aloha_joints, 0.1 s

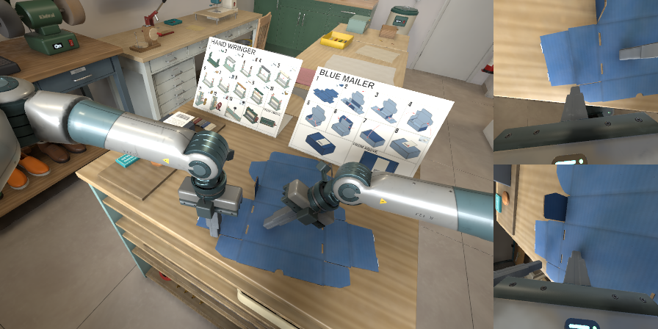R joints 84 36 -100 109 -89 46 -110, 559 -12 16, 2 56 -83, -1 -83 -56, 0. L joints 90 35 -100 122 -96 80 -93, 491 119 31, 1 -3 -100, -2 -100 3, 0. Torso joints 711. Base. Camera 188 2 576, 71 12 -69, 22 -97 6
[1.573, 0.610, -1.740, 2.133, -1.673, 1.394, -1.627, 0.00, 1.462, 0.628, -1.744, 1.900, -1.545, 0.802, -1.920, 0.00, 0.711, 0.000, 0.000, 0.000]

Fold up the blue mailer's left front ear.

[1.548, 0.612, -1.769, 2.164, -1.713, 1.406, -1.592, 0.00, 1.451, 0.616, -1.757, 1.886, -1.560, 0.802, -1.916, 0.00, 0.710, 0.000, 0.000, 0.000]
